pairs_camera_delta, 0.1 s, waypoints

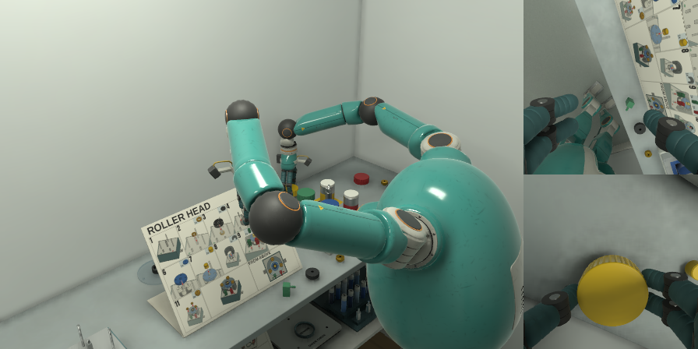R 106 50 1925, 6 89 45, -32 45 -84, 49, tips 0 -33 145, 12 33 146, -12 34 146. L -35 84 1221, 3 89 46, -30 -43 85, 56, tips 0 37 145, 12 -36 146, -12 -36 146. Base. Camera 979, -4 -89 -46

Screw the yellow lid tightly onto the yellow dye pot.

R: position x=+6 y=-33 z=-27 rotation rx=-1.6 ry=-22.3 rz=-11.9 grip=-14 thumb thumb_x=+0 thumb_y=+21 thumb_z=-6 index index_x=+0 index_y=-17 index_z=-3 middle middle_x=+0 middle_y=-17 middle_z=-4 | L: position x=+0 y=+0 z=+1 grip=+1 thumb thumb_x=+0 thumb_y=+0 thumb_z=+0 index index_x=+0 index_y=+0 index_z=+0 middle middle_x=+0 middle_y=+0 middle_z=+0 | base forward=+0 left=+0 turn_left=+0.0
